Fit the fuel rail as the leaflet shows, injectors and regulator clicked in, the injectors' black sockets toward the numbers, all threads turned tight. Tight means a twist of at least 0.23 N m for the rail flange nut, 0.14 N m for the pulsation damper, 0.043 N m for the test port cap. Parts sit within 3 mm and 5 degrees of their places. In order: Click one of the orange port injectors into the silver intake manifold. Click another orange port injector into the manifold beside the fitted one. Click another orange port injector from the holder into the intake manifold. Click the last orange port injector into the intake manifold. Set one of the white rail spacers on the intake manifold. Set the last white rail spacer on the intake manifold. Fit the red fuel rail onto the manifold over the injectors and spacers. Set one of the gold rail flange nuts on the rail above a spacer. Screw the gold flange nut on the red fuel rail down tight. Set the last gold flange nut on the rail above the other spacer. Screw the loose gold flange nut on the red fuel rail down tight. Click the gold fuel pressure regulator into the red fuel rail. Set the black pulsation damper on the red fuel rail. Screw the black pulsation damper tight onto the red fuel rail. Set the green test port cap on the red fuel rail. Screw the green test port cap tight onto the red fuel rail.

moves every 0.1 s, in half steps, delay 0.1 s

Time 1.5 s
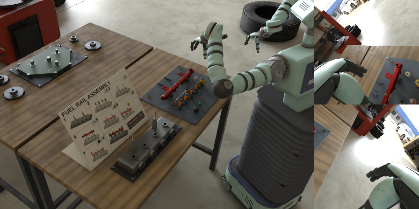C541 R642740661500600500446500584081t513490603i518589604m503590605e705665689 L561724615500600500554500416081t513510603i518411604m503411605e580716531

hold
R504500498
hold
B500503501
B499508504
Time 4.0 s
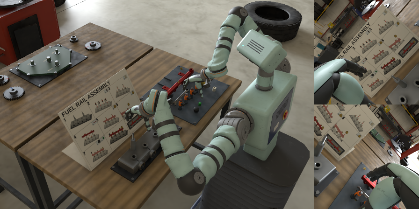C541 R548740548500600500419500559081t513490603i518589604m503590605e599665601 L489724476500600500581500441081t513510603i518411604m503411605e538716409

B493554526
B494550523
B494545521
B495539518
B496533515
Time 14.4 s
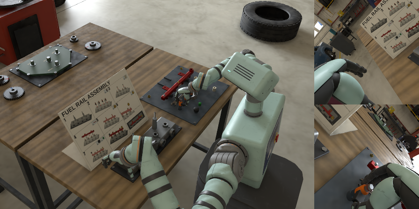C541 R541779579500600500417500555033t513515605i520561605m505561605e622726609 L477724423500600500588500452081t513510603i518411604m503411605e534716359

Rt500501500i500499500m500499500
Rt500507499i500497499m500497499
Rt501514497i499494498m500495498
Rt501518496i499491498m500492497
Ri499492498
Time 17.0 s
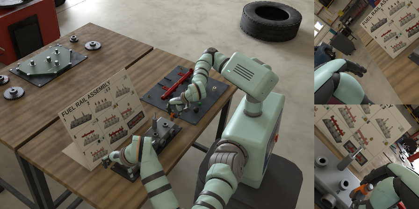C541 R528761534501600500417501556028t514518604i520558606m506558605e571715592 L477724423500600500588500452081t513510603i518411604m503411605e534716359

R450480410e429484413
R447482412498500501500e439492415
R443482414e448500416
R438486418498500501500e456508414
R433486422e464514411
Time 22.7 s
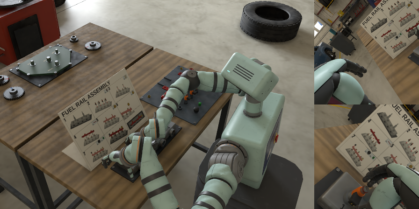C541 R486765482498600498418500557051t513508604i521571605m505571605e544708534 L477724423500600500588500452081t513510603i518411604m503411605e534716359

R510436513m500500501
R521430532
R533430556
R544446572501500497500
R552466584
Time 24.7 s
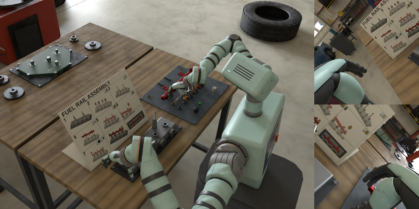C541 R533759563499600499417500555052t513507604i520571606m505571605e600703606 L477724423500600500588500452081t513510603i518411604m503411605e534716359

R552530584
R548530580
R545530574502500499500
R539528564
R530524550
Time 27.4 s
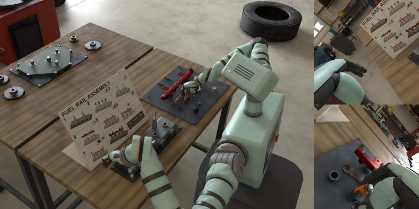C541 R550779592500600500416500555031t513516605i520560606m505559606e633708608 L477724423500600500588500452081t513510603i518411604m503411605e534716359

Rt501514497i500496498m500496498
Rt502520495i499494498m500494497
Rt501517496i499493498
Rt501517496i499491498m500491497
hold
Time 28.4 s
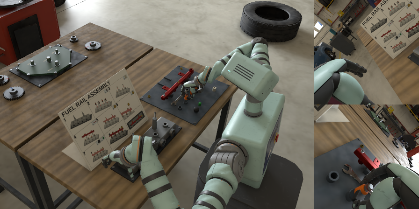C541 R550778592500600500416500555028t513518604i520559605m505558605e633707607 L477724423500600500588500452081t513510603i518411604m503411605e534716359

R500470496
R500466489
R493464475
R488462457
R477462436
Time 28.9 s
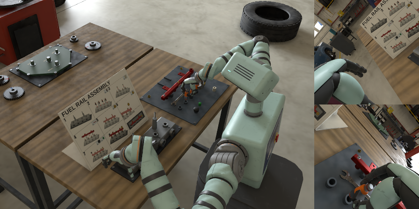C541 R549770589500600500416500555028t513518604i520559605m505558605e633704607 L478724423500600500588500452081t513510603i518411604m503411605e534716359

R469464418e421506508
R464466411e399502503
R463470409
R461474410
R459476411
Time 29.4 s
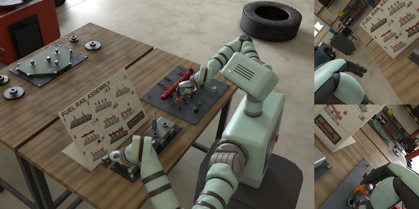C541 R540762567500600500417500555028t513518604i520559605m505558605e611705608 L477724423500600500588500452081t513510603i518411604m503411605e534716359

R459480411
R457480412
R455482413
R454484413
R453486416
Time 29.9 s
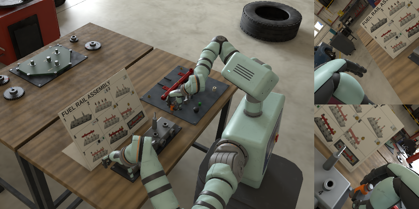C541 R527757542500600501417500555028t513518604i520559605m505558605e579701596 L477724423500600500588500452081t513510603i518411604m503411605e534716359

R450488415
R448490416
R447492418e438504422
R445494419t502517496i498491498e444512422
R446500421e451516423
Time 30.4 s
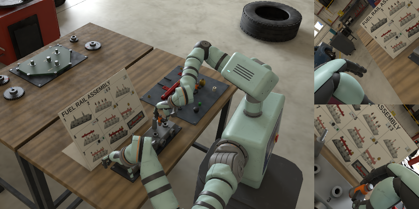C541 R512754519501600501417500555028t513518604i520559605m505558605e558697574 L477724423500600500588500452081t513510603i518411604m503411605e534716359

R450506430
R456514443
R468522462
R480528478
R492526492
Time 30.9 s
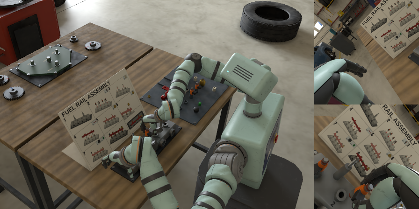C541 R499758501501600501417500555028t514518604i520559605m505558605e548702556 L477724423500600500588500452081t513510603i518411604m503411605e534716359

R500516500
R503506503500500500500
hold
hold
hold
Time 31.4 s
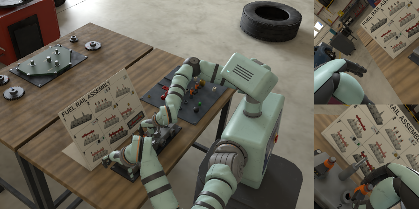C541 R498763500501600501417500555028t514518604i520559605m505558605e547705554 L477724423500600500588500452081t513510603i518411604m503411605e534716359

hold
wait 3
R503500503500496500500
R503504503497494499500
R503506501
R503506501
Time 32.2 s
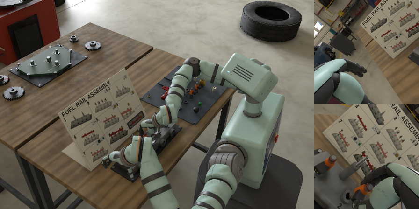C541 R498763500501600500415501553028t514518604i520559605m505558605e547706556 L477724423500600500588500452081t513510603i518411604m503411605e534716359

R503508501
R503508501
R503508501
R503508501
R503506501
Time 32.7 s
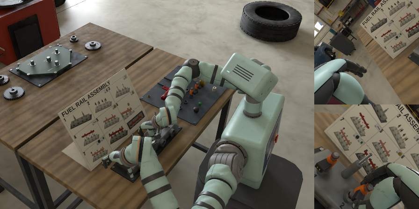C541 R498766500501600500415501553028t514518604i520559605m505558605e547708556 L477724423500600500588500452081t513510603i518411604m503411605e534716359

R503506501
R503508501
R503508501
hold
Rt500517496
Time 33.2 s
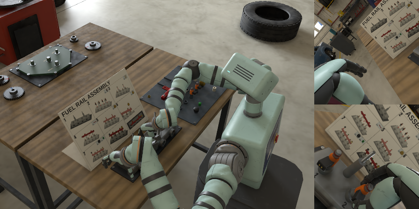C541 R498768500501600500415501553028t514518604i520559605m505558605e547710555 L478724423500600500588500452081t513510603i518411604m503411605e534716359

hold
R503506501
Rt500521494i499490498m500491497
R503510501t502529490i498486496m500487495
R503512501t502530490
R503514503t502530489i498486496
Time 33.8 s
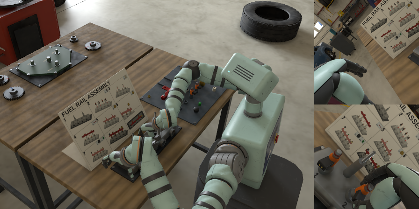C541 R498768500501600500415501553027t513518604i520558605m505557605e547710555 L478724423500600500588500452081t513510603i518411604m503411605e534716359

R503518503
R503520501
R501522502
hold
hold
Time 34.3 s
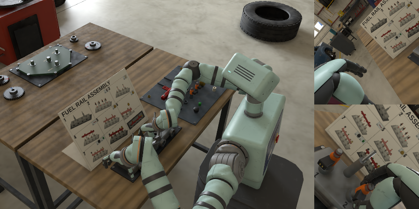C541 R498769500500600500415500553027t513518604i520558605m505557604e547710555 L478724423500600500588500452081t513510603i518411604m503411605e534716359

hold
R503508501t501516496i499493498m500493498
R503498503500500500500t500501500i500500501m500499500
R503496503t500499500i500501500m500501500
Rt500499500i500501500m500502500
Rt500499500i500502500m500503500
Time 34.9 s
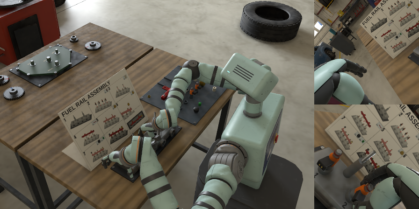C541 R498769500500600500415500553030t513516604i520559605m505558605e547710556 L477724423500600500588500452081t513510603i518411604m503411605e534716359

Rt500498500i500503500m500503500
R503496501t500497500i500503500m500503500
R503488501t500493500i499509500m500508500
R503480501t500493500i500509500m500509500e501500502
R503472501i500507500m500508500e502492499
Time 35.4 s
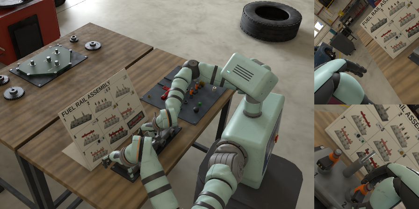C541 R498768500500600500415500553039t513512604i520565605m505564605e547709556 L477724423500600500588500452081t513510603i518411604m503411605e534716359

R503462501e503482503
R508448508e506472508
R514440518e512460519
R527440543e525454542
R541448569e537462565
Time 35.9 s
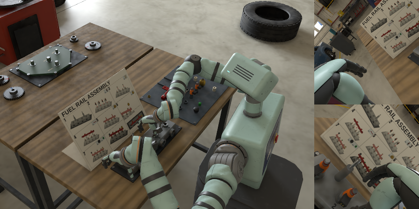C541 R499756502500600500415500553052t513507604i520571605m505571605e549702558 L477724423500600500588500452081t513510603i518411604m503411605e534716359

R550464585e546478580
R554478590e552492584
R555492592
R553500592
R555504592
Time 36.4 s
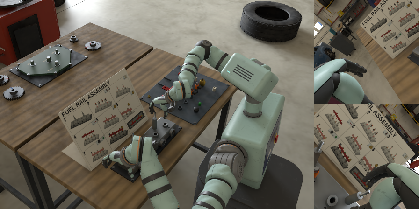C541 R512748524499600499415500553052t513507604i520571605m505571605e562697580 L478724423500600500588500452081t513510603i518411604m503411605e534716359

R557508591502502499500
R557512591
R555516592
R553518592499502498500e603532558
R552518591
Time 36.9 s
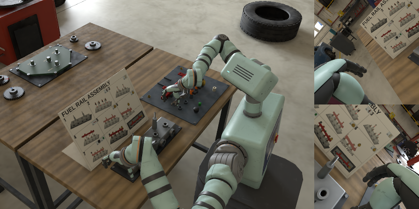C541 R526751549499600500415499553052t513507604i520571605m505571605e586700600 L477724423500600500588500452081t513510603i518411604m503411605e534716359

R553520588
R553522588
R553522588
R553522588
R551524587
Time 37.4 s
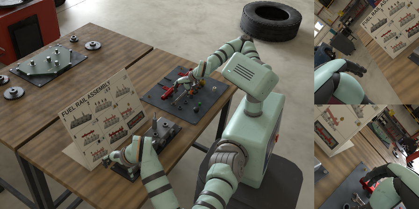C541 R540758573500600499416500554052t513507604i520571605m505571605e618705608 L477724423500600500588500452081t513510603i518411604m503411605e534716359

R551526587502502499500
R549528583
R546530576
R539528564
R530528550
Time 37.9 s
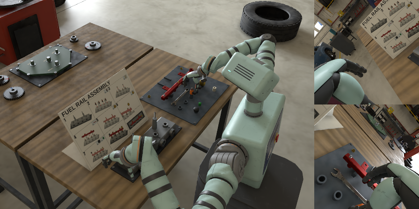C541 R553766597500600500416500554052t513507604i520571605m505571605e642700604 L478724423500600500588500452081t513510603i518411604m503411605e534716359

R520530531
R511530515
R504528505
R502524499
R502518499
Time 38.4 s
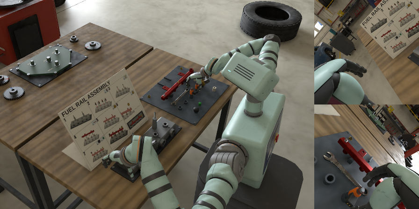C541 R558775605500600500416500554052t513507604i520571605m505571605e645700603 L477724423500600500588500452081t513510603i518411604m503411605e534716359

R502514499
R502512499
R502508499
R502504499
hold
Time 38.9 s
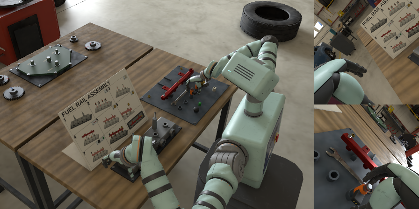C541 R558779605500600500416500555052t513507604i520571605m505571605e644702604 L478724423500600500588500452081t513510603i518411604m503411605e534716359

hold
R502496499
Rt500504501i500497500m500497501
R501496497t500507501i500495500m500495501
Rt500506500i500495500
Rt500504500i500495500m500495500
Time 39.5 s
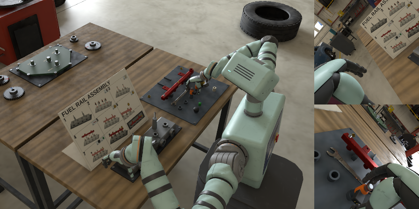C541 R558779604500600500416500555044t513512605i520568605m505568606e644703604 L478724423500600500588500452081t513510603i518411604m503411605e534716359

Rt500504500i500495500m500494500
Rt500504500i500495500m500494500
Rt500504500i500495500m500494500
Rt500505500i500495500m501494500
Rt500500499i500495500m501494500
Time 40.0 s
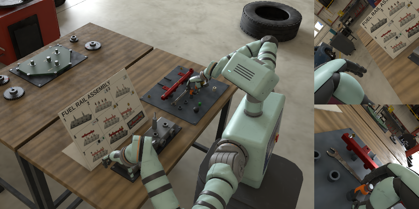C541 R558779604500600500416500555031t513516605i520561605m505560606e644703604 L478724423500600500588500452081t513510603i518411604m503411605e534716359

Rt500504499i500498500m500498499
Rt501511498i499497499m500496498
Rt501518496i499494498m499494497
Rt501518496i499493498m500493497
R501498497i499492498m500491497
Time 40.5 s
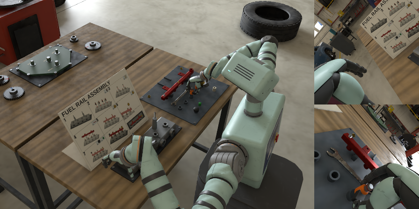C541 R558779604500600500416500555028t513518604i520559605m505559605e644703604 L478724423500600500588500452081t513510603i518411604m503411605e534716359

R500498496
hold
hold
hold
R504492498
R504486498
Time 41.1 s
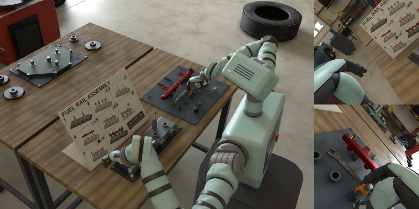C541 R558779604500600500416500555028t513518604i520559605m505558605e643703604 L478724423500600500588500452081t513510603i518411604m503411605e534716359

R502478499
R501474497
R499474487
R495474478
R489474464
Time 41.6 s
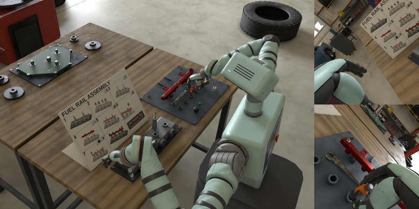C541 R558774603500600500416500554028t513518604i520559605m505558605e645701603 L478724423500600500588500452081t513510603i518411604m503411605e534716359

R481472447499500503500
R475470428
R468466411498500501500e441516519
R461464406
R459466406e404532520
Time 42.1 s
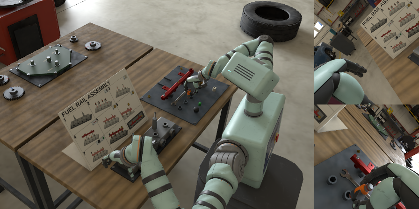C541 R551767586499600499416500555028t513518604i520559605m505558605e636703606 L478724423500600500588500452081t513510603i518411604m503411605e534716359

R458468407498500501500e390554513
R456468410e378546501
R456470410498500501500
R454472409
R450474410498500501500
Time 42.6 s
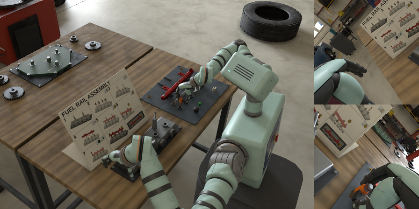C541 R539759561499600498416500555028t513518604i520559605m505558605e605712608 L477724423500600500588500452081t513510603i518411604m503411605e534716359

R448476411
R448478411
R447482414
R444488415496500502500e412492429
R443494418e422502427
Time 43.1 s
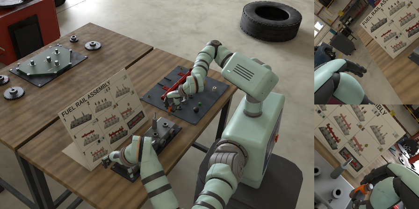C541 R524753536499600498416501555028t513518604i520559605m505558605e573705593 L477724423500600500588500452081t513510603i518411604m503411605e534716359

R447508427e434516433
R455520441e449528444
R471532463
R487536484
R496532495t502517496i499492498
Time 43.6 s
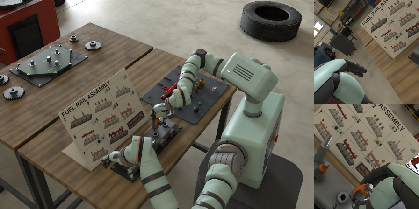C541 R510757517499600497417501555028t513518604i520559605m505558605e557709576 L477724423500600500588500452081t513510603i518411604m503411605e534716359

R501518502499500503500
R503508501
R504500500
hold
hold
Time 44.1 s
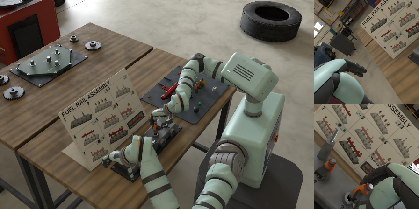C541 R509763517498600496417501555028t514518604i521559605m505558605e556713575 L477724423500600500588500452081t513510603i518411604m503411605e534716359

hold
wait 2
R502496504
hold
hold
R504498500
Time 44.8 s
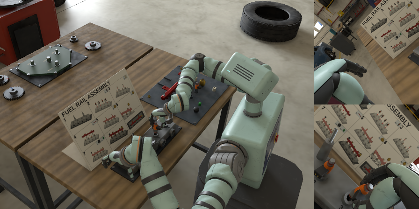C541 R509763517498600496417501555028t514518604i521559605m505558605e556713576 L477724423500600500588500452081t513510603i518411604m503411605e534716359

hold
R503498501502500499500
R503502503503498497500
R505506502503496497500
R504508500504498498500
R503508501
R503506501
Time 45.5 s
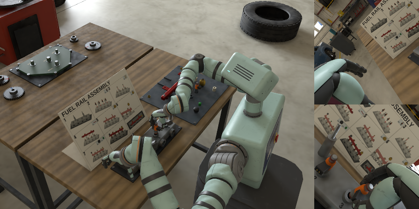C541 R510765517500600499416501554028t514518604i521559605m505558605e556714575 L477724423500600500588500452081t513510603i518411604m503411605e534716359

R503508501
R503508501
R503508501
R503508501
R504506500
